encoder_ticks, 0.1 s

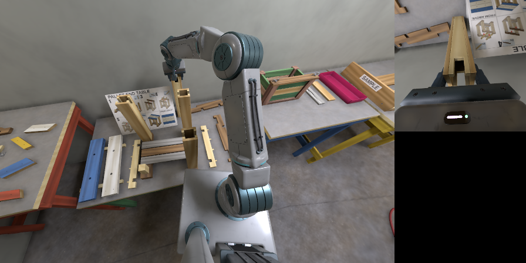R joints -12 40 29 78 -36 48 39, 662 313 330, 39 8 -92, -22 98 -1, 57. Torso joints 482. Base. Camera -7 154 819, 53 3 -85, 5 -100 0
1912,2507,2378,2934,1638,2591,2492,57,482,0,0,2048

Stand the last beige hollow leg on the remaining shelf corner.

1915,2495,2387,2914,1652,2619,2477,47,482,0,0,2048
